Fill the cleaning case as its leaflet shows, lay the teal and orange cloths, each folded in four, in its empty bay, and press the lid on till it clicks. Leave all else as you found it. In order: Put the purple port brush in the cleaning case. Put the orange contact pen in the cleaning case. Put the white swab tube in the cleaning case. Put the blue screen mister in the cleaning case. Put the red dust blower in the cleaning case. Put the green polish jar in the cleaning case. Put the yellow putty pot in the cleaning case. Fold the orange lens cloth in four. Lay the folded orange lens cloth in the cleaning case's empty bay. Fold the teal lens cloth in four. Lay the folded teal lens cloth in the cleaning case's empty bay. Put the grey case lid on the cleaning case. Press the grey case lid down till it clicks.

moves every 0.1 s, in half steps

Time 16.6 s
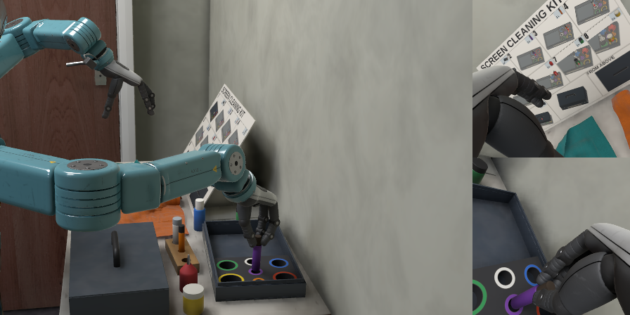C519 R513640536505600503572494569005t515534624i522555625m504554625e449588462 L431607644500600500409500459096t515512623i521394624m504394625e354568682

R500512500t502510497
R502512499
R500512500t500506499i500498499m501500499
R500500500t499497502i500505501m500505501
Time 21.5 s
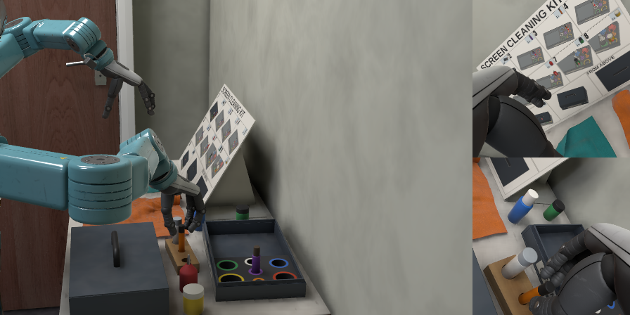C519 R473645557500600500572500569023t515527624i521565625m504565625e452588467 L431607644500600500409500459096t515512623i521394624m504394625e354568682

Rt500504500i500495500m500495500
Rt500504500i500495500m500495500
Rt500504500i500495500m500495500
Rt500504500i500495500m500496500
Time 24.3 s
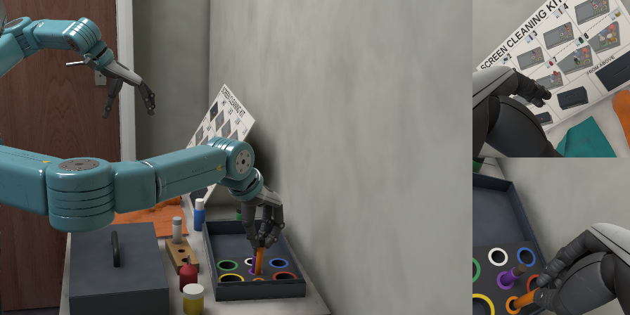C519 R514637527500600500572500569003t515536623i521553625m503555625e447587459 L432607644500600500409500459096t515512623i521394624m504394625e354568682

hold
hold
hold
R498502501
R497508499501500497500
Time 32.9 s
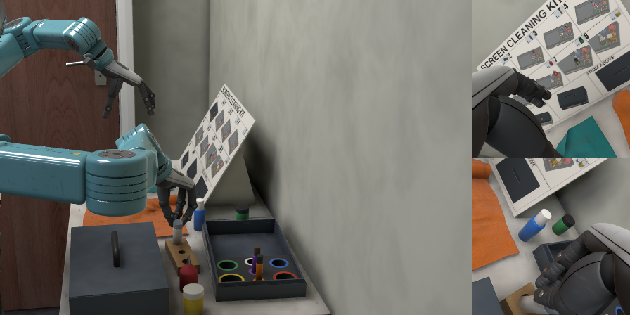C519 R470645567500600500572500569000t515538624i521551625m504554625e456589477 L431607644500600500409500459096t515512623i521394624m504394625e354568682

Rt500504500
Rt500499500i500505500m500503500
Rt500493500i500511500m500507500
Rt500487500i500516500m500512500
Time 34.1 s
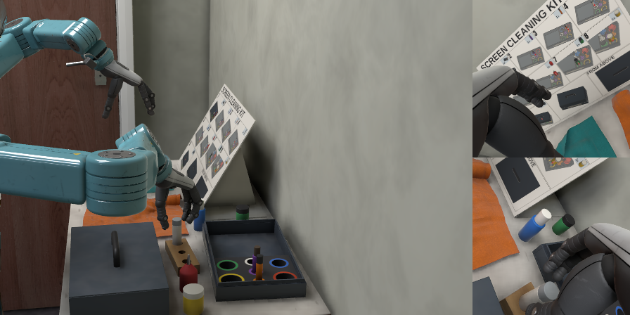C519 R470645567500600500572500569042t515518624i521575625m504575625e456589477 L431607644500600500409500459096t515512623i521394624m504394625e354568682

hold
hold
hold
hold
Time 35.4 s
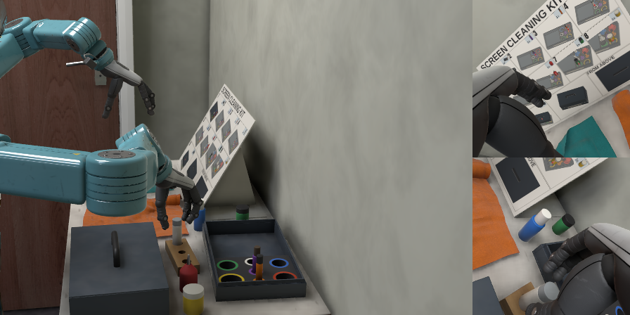C519 R470645567500600500572500569040t515519624i521574625m504575625e456589476 L431607644500600500409500459096t515512623i521394624m504394625e354568682

Rt500513500i500488500m500489500
Rt500504500i500495500m500495500
Rt500504499i500497499
Rt500501500i500498500m500498500
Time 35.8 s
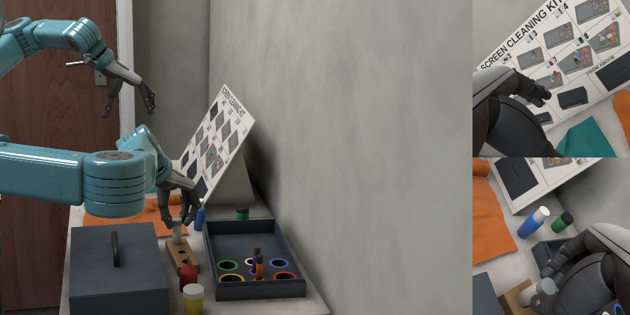C519 R470645566500600500572500569020t515530624i521564625m504566625e456589475 L431607644500600500409500459096t515512623i521394624m504394625e354568682

Rt500500499i500499500m500499500
Rt500504499i500496500m500498500
Rt501510497i500493498m500497499
Rt501512497i500492498m500496499
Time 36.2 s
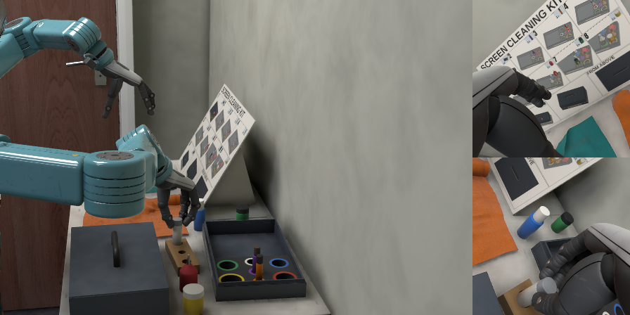C519 R470645566500600500572500569015t515533623i521562625m504563625e456589475 L431607644500600500409500459096t515512623i521394624m504394625e354568682

Rt501509498i500494498
Ri499493498
Rt501508498i499492498
hold
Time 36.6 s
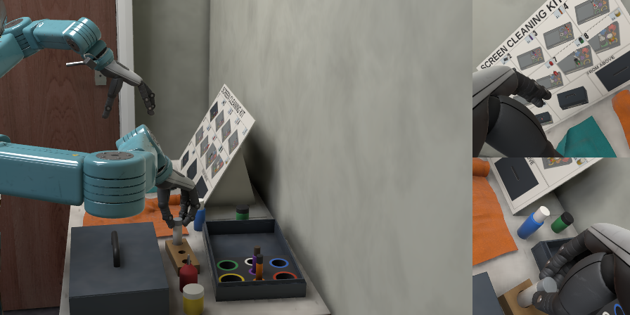C519 R470645566500600500572500569014t515533624i521562625m504562624e456589475 L431607644500600500409500459096t515512623i521394624m504394625e354568682

Rt501509498m500498500
hold
R500498500
R500484500
R502466499
R514448492
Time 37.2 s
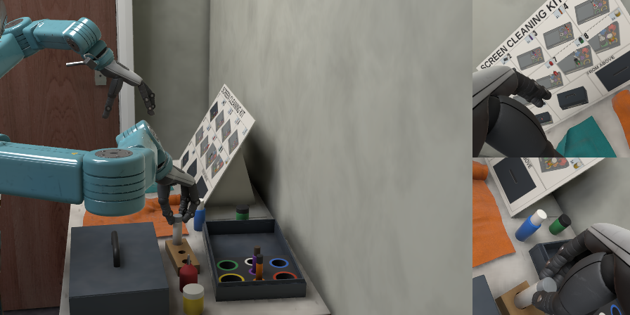C519 R470642566500600500572500569014t515533624i521562625m504562625e456587475 L431607644500600500409500459096t515512623i521394624m504394625e354568682

R531442486
R558460473
R579484462
R591498458e489500476
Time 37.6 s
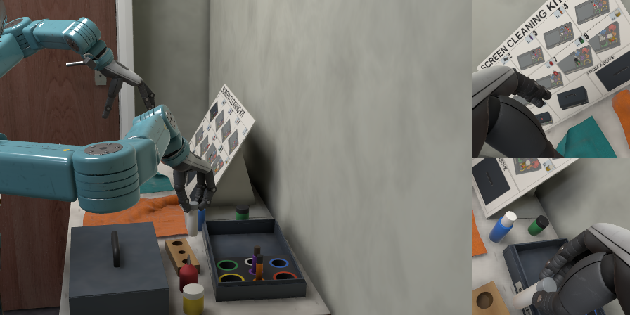C519 R482634560500600500572500569014t515533624i521562625m504562625e454585470 L431607644500600500409500459096t515512623i521394624m504394625e354568682

R591500458t501511497i500491497m500497499e492498486
R591500458
R588502457i499490497m500496499
R585504459
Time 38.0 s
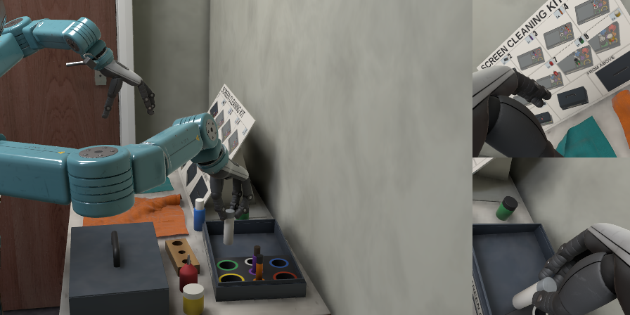C519 R501634551499600501572500569013t515533624i521561625m504561625e453585468 L431607644500600500409500459096t515512623i521394624m504394625e353568682

R574506465
R545516478t501509498i500493498m501498499
R519524492t501508498i500494498
R504518498t501505499i500496499m500500499
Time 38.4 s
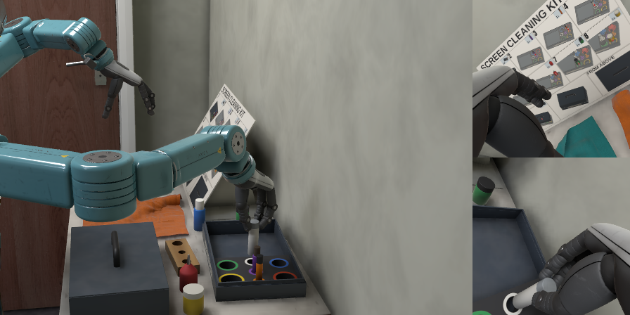C519 R511637546500600501572500569013t515533624i521561625m504561625e453588469 L431607644500600500409500459096t515512623i521394624m504394625e353568682

R500506500499502498500t501503499i500497499
hold
Rm500499500
R500500500t501506498i499495498
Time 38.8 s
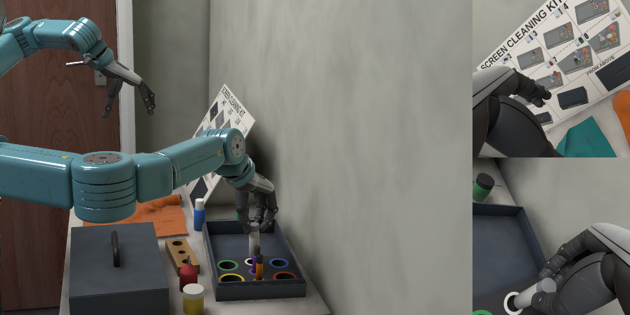C519 R511638546500600500573500568015t515532624i521561625m504561624e453588469 L431607644500600500409500459096t515512623i521394624m504394625e353568682

R500504500502500504500t501509498i499493498m500498500
R502510499504500507500
R502512499504500507500
R500512500
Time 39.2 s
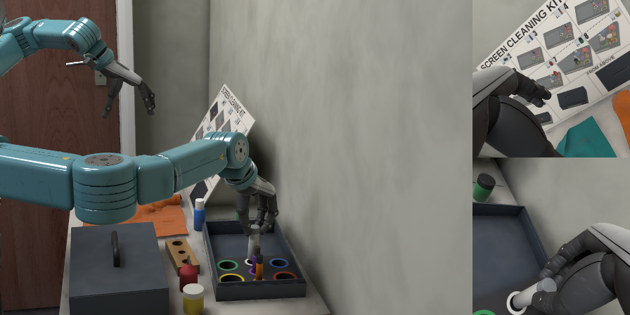C519 R512639546497600502573501568014t515533624i521561625m504561625e453589470 L431607644500600500409500459096t515512623i521394624m504394625e353568682

R498512501t501507498i500495498
R500512500t501505499i500496499m501499500
R499512498t501504499
R499512498t501503499i500497499
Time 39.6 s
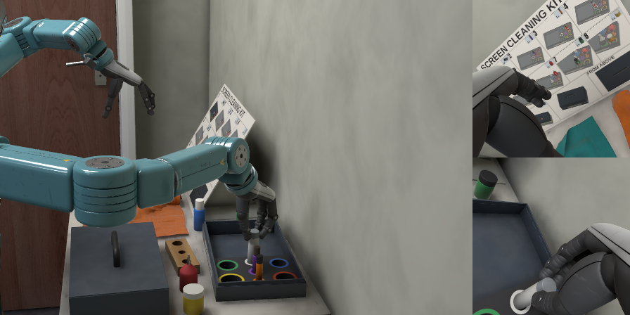C519 R511642546496600502573501568014t516532624i521562626m504561625e453590470 L431607644500600500409500459096t515512623i521394624m504394625e353568682

R500512500m500499499
R500512500t500504499
R500512500
R500512500t500507498i499495499
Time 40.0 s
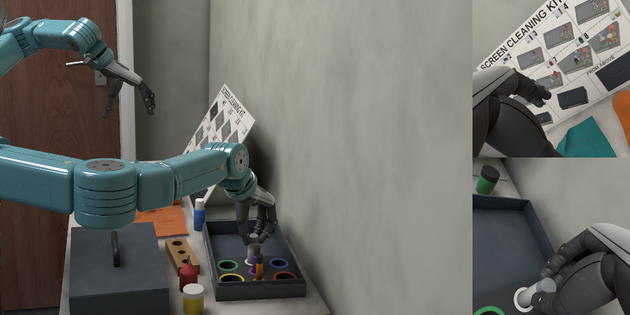C519 R511645546496600502573501568015t516532624i521561625m504561625e453591470 L431607644500600500409500459096t515512623i521394624m504394625e353568682

R500510500t501509497i499494498m500498499
R500510500i499493498
R500512500
R500514500
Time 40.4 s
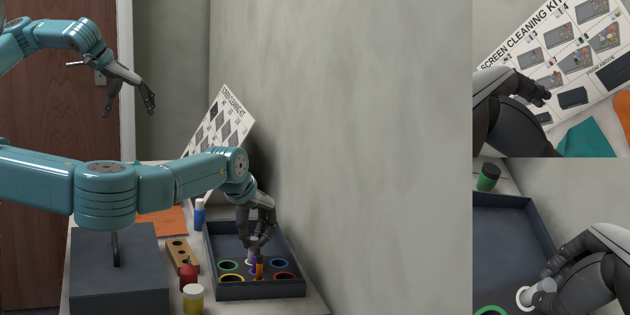C519 R511646546497600503573501568013t515533624i521561625m504561624e453592470 L431607644500600500409500459096t515512623i521394624m504394625e353568682

R500500500t501510498i500492498
Rt501511497i500493498m500497499
R500494500i500495499
Rt500510497
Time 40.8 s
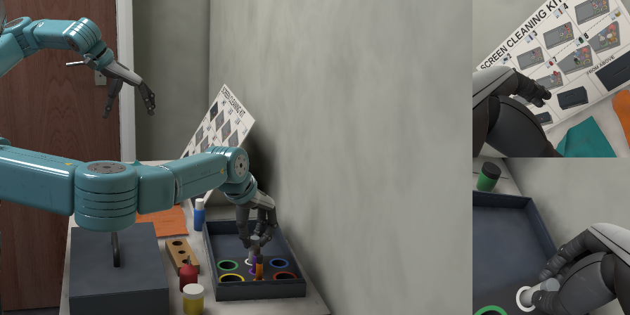C519 R511646546496600502573501568012t516534624i521559625m504562625e454592470 L431607644500600500409500459096t515512623i521394624m504394625e353568682

hold
hold
Rt500506498i499496498m500497499
Rt500501500i500499500m500499500
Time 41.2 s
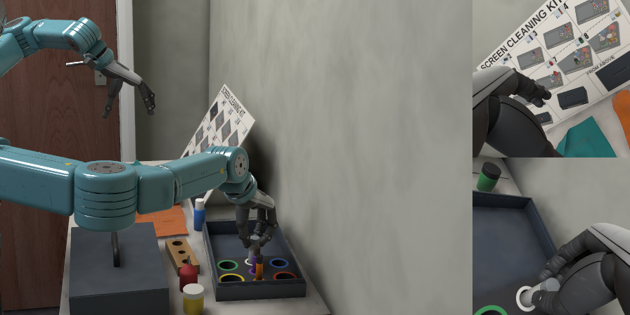C519 R511646546496600502573501568013t516533624i521559625m504562625e453592470 L431607644500600500409500459096t515512623i521394624m504394625e353568682

Rt500499500i500501500m500501500
Rt500499500i500502500m500502500
Rt500498500i500502500m500502500
Rt500498500i500503500m500503500
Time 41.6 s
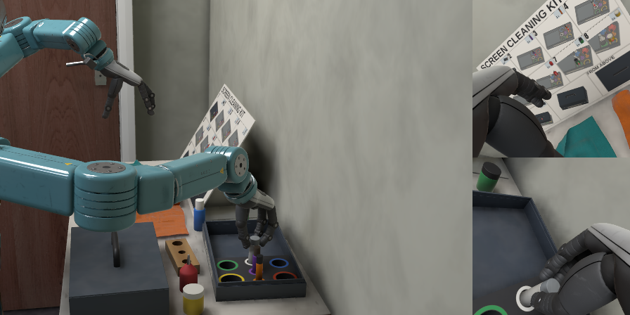C519 R511646546496600502573501568017t516531624i521562625m504564625e453592470 L431607644500600500409500459096t515512623i521394624m504394625e353568682

Rt500493500i500508500m500507500
Rt500488500i500513500m500512500
Rt499488500i500512500
hold
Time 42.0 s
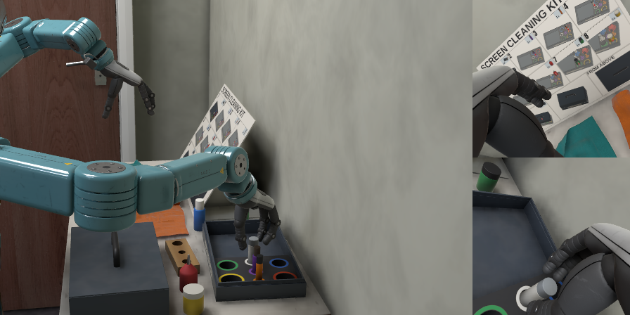C519 R511646546496600502573501568040t515520624i521575625m503576625e453592470 L431607644500600500409500459096t515512623i521394624m504394625e353568682

hold
Rm501500500
R500496500
R500482500
R496466505
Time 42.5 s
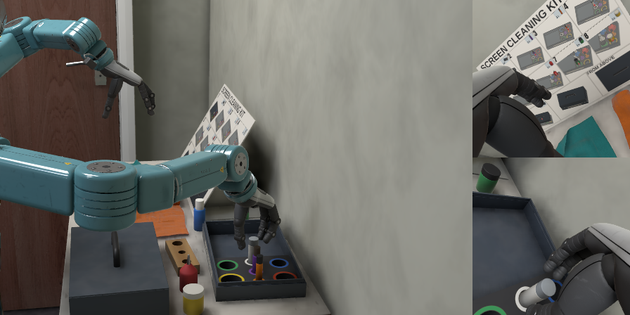C519 R511645546496600502573501568044t515517624i521576625m504576625e453591470 L431607644500600500409500459096t515512623i521394624m504394625e353568682

R485458522
R474460544
R461476567499498498500
R451492578e517484543
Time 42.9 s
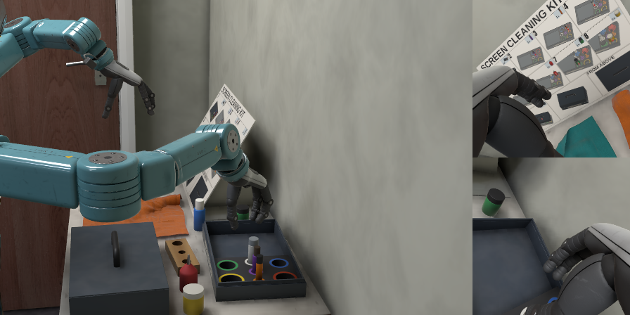C519 R506637555497600502573501569044t515517624i521576625m504576625e455588473 L431607644500600500409500459096t515512623i521394624m504394625e354568682

R447500583497500499500e518488550
R448500585499500498500e518494554
R446500586499500498500e516496559
R447500583499500498500e514494563
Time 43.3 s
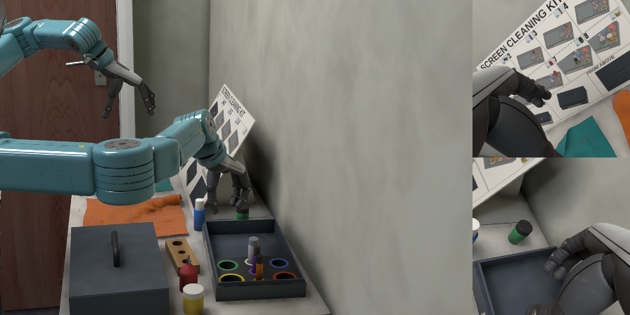C519 R495637573498600501573501569044t515517624i521576625m504576625e459586485 L432607644500600500409500459096t515512623i521394624m504394625e354568682

R445500584499500498500e512494569
R449502582499500498500e509496572
R453500578e506496570
R460502565499500498500e501498561
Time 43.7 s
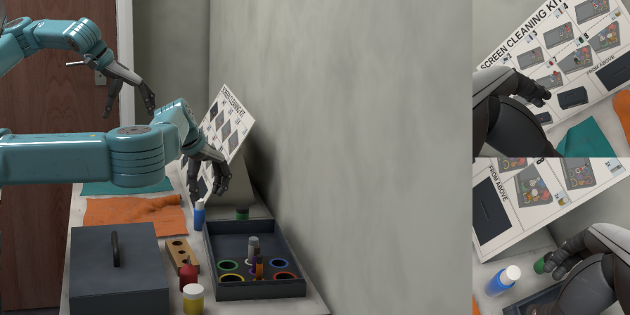C519 R484637590499600500573501569044t515517624i521576625m504576625e461585500 L432607644500600500409500459096t515512623i521394624m504394625e354568682

R473512542e499502537
R486516521
R497514506
hold
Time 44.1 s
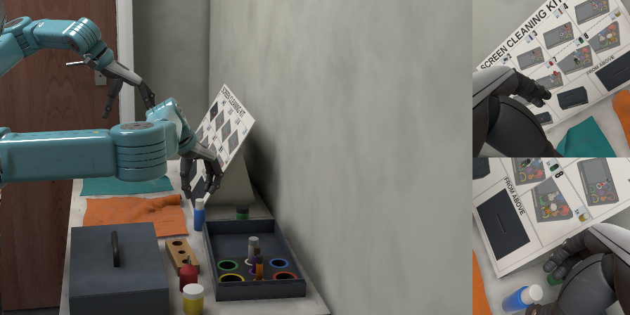C519 R480640596500600499573501569044t515517624i521576625m504576625e460586506 L432607644500600500409500459096t515512623i521394624m504394625e354568682

hold
R499514498502498499500t500501500i500499500m500499500
R500528500t500507500i500493500m500493500
R502534499t500512500i500488500m500488500
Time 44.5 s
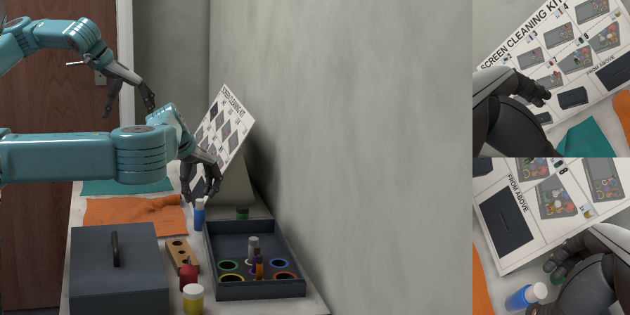C519 R480643596500600500572500569041t515519624i521574625m504575625e461588505 L431607644500600500409500459096t515512623i521394624m504394625e353568682

R500530500t500511500i500488500m500488500
R500516500t500510500i500494500m500490500
R500506500t500503500i500494500
Rt500503500
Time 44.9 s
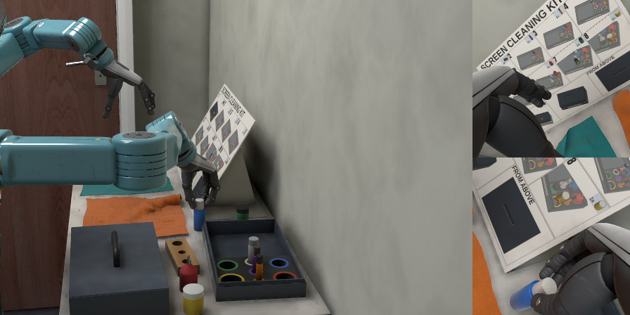C519 R480647596500600500572500569017t515531624i521563626m504562626e461590505 L431607644500600500409500459096t515512623i521394624m504394625e353568682

Rt500500499i500498499
Rt501505498i500498498m500499499
Rt501509497i499495498m500497498
Rt501511497i499494498
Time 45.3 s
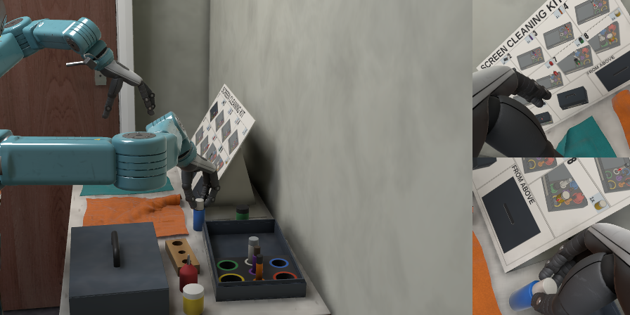C519 R480647596500600500572500569015t515532623i521561625m504561625e461590505 L431607644500600500409500459096t515512623i521394624m504394625e353568682

hold
Rm500497499
Ri500494498m500496499
Rt500510497i500493498
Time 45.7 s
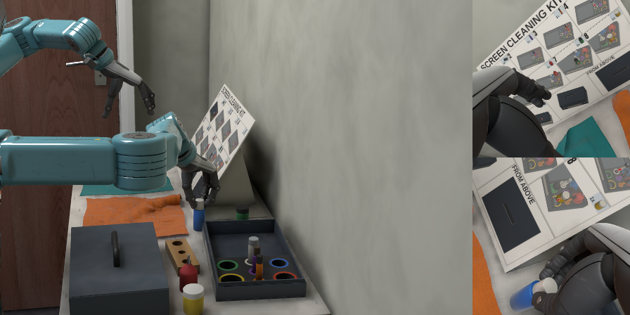C519 R480647596500600500572500569014t515532623i521561625m504561625e461590505 L431607644500600500409500459096t515512623i521394624m504394625e353568682

hold
Rt501511497
Rm500496498
R500496500t501512497i499493498m500495498
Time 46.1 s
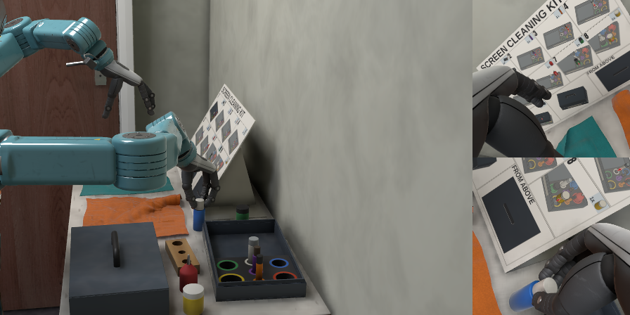C519 R480647596500600500572500569013t515532623i521561625m504560625e461590505 L431607644500600500409500459096t515512623i521394624m504394625e353568682

R500480500i499492498
R504462495t501512496
R520444478t501513496i500491497
R538438457
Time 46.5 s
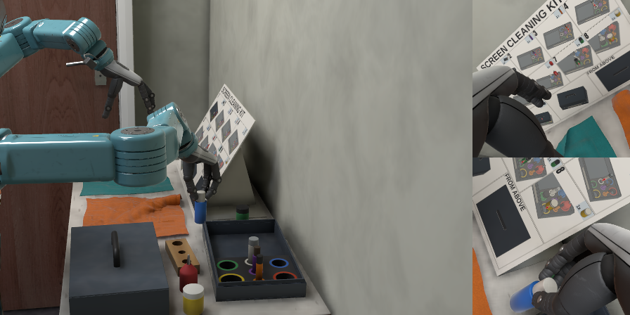C519 R482639594500600500572500569013t515533624i521561625m504560625e461587503 L431607644500600500409500459096t515512623i521394624m504394625e353568682

R556456436e497478445
R570482424m501495498e494490435
R576498418e493504436
R576498418e491508441
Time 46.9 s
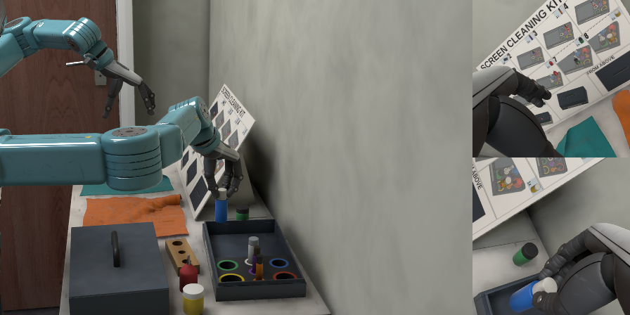C519 R496634579500600500572500569013t515533624i522560625m504560625e460585491 L431607644500600500409500459096t515512623i521394624m504394625e353568682

R575500416e490510448
R575500416e491506457
R576500418e491506466
R574500419e493508474
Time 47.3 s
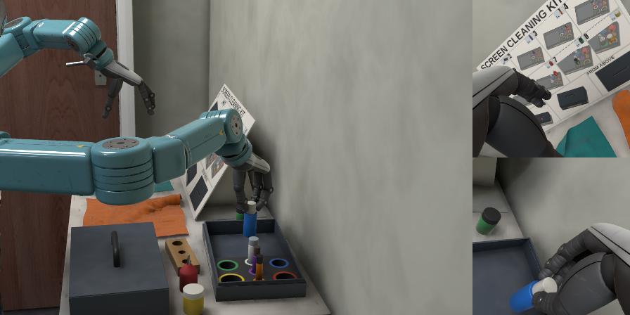C519 R512634561500600500572500569013t515533624i522560625m504560625e458586481 L431607644500600500409500459096t515512623i521394624m504394625e353568682

R572502423e495508482
R564504429
R543516454
R520526478
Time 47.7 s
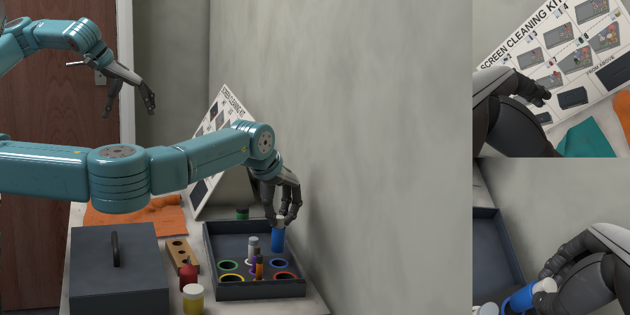C519 R525635547500600500572500569013t515533624i522560625m504560625e457588479 L431607644500600500409500459096t515512623i521394624m504394625e353568682

R504520495
hold
hold
R500500500
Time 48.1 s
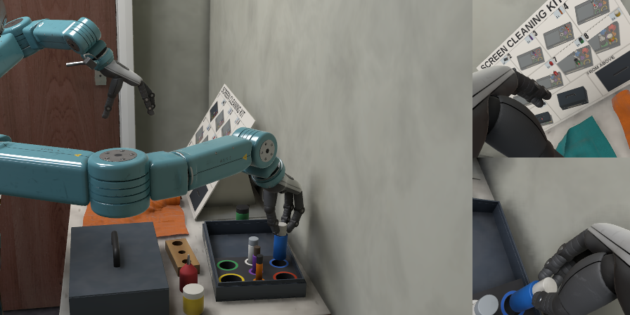C519 R525638546500600500572500569013t515533624i522560625m504560625e457590479 L431607644500600500409500459096t515512623i521394624m504394625e353568682

hold
R499504498
R499510498
R499512498
R500512500
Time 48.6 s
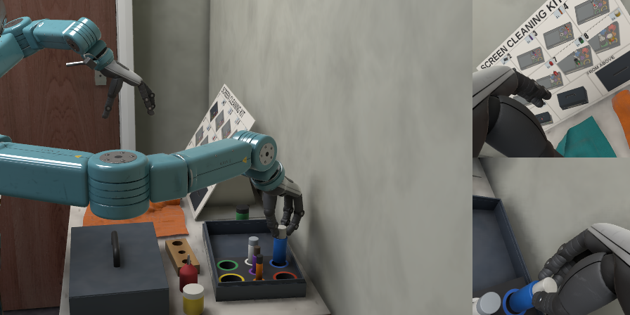C519 R525639546500600500572500569013t515533624i522560625m504560625e457590478 L431607644500600500409500459096t515512623i521394624m504394625e353568682

R500510500
R500510500
R500512500
R500512500
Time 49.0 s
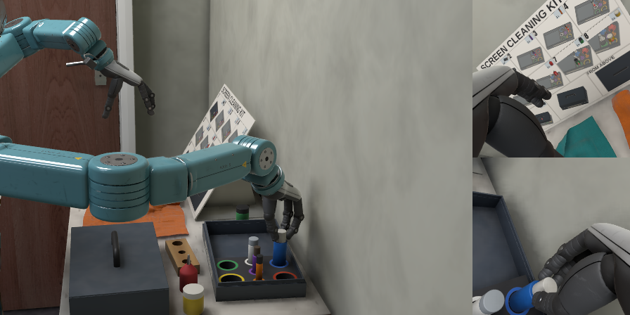C519 R525642546500600500572500569013t515533624i522560625m504560625e457591478 L431607644500600500409500459096t515512623i521394624m504394625e353568682

R500512500
R500512500
R500512500
R500510500
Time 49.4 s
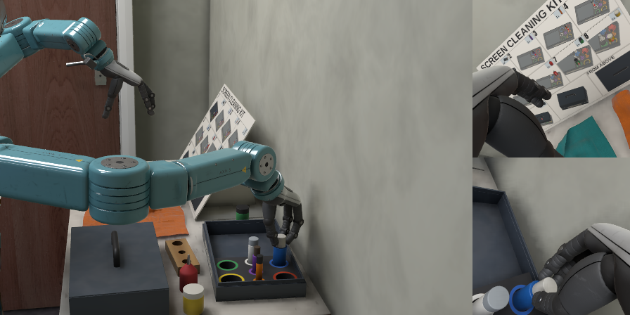C519 R525644546500600500572500569013t515533624i522560625m504560625e457593479 L431607644500600500409500459096t515512623i521394624m504394625e353568682

R500510500
R500512500
R500512500
R500500500
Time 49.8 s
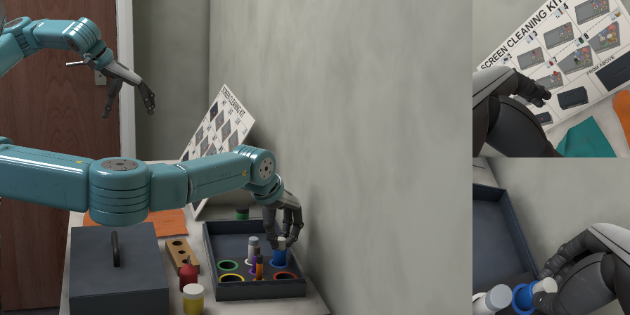C519 R525646546500600500572499569013t515533624i522560625m504560625e457593479 L431607644500600500409500459096t515512623i521394624m504394625e353568682

hold
hold
hold
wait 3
Rt501506498i499496499m500497499
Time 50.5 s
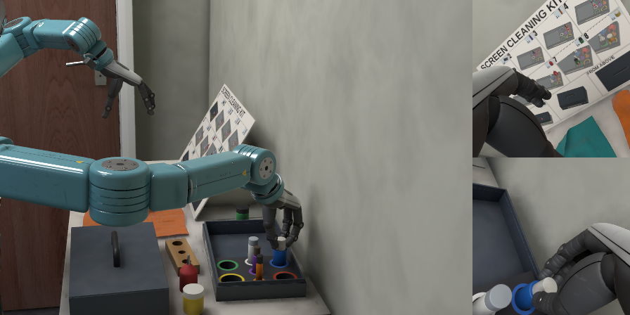C519 R525646546500600500572500569013t515533624i522560625m504560625e457593479 L431607644500600500409500459096t515512623i521394624m504394625e353568682

Rt500499500i500501500m500501500
hold
Rt500499500i500502500m500502500
Rt500498500i500502500m500502500
